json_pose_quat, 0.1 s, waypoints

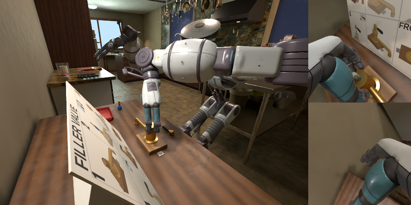R 752 -230 333, 62 69 -36, 54 -72 -44, 119, tips 21 -14 152, 30 130 154, 6 130 155. L 693 339 92, -1 0 -100, -26 -97 0, 50, tips 21 -23 153, 34 -93 155, 9 -93 154. Camera 886 757 375, -41 -82 -39, -89 45 -1
{"right": {"position": [0.752, -0.230, 0.333], "rotation": [0.349, -0.814, -0.140, -0.443], "gripper": 0.119, "thumb": [0.021, -0.014, 0.152], "index": [0.030, 0.130, 0.154], "middle": [0.006, 0.130, 0.155]}, "left": {"position": [0.693, 0.339, 0.092], "rotation": [0.002, -0.991, 0.130, 0.005], "gripper": 0.050, "thumb": [0.021, -0.023, 0.153], "index": [0.034, -0.093, 0.155], "middle": [0.009, -0.093, 0.154]}}

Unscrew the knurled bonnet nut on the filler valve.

{"right": {"rotation": [0.350, -0.813, -0.144, -0.443]}, "left": {"position": [0.694, 0.339, 0.092], "rotation": [0.001, -0.971, 0.241, 0.003], "gripper": 0.051, "middle": [0.009, -0.094, 0.155]}}
